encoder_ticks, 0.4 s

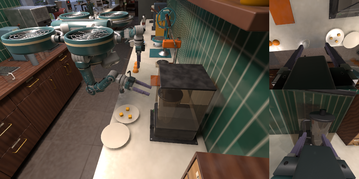R joints -1 0 15 135 6 -61 -4, 427 -287 304, 94 -16 -29, -17 -99 0, 54. L joints 92 -1 -68 71 85 -111 72, 348 -20 340, 0 0 -100, 0 -100 0, 80. Torso joints 752. Camera 424 -892 798, -10 77 -63, 99 11 -3
2039,2045,2218,3589,2111,1349,2003,54,3097,2031,1269,2851,3012,785,2862,80,752

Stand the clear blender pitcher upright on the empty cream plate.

2148,1911,2171,3525,1784,1412,2082,54,3096,2031,1269,2851,3012,785,2862,80,753
